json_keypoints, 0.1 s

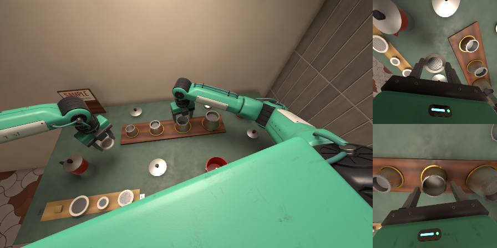R 565 -177 96, 0 0 -100, -2 -100 0, 80. L 508 191 171, 1 0 -100, 60 -80 0, 55. Base. Camera 123 -25 716, 53 -21 -82, -36 -93 0
{"right": {"points": [564.6, -177.2, 216.0, 566.0, -127.0, 96.2, 563.7, -226.6, 95.9]}, "left": {"points": [507.5, 190.9, 290.6, 530.5, 161.2, 170.6, 485.9, 221.2, 170.5]}, "base": [0.0, 0.0, 0.000]}

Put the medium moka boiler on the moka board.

{"right": {"points": [573.1, -194.3, 234.6, 574.3, -144.3, 114.7, 572.0, -243.8, 114.5]}, "left": {"points": [525.9, 133.5, 278.4, 546.4, 107.0, 158.6, 507.2, 159.7, 158.2]}}
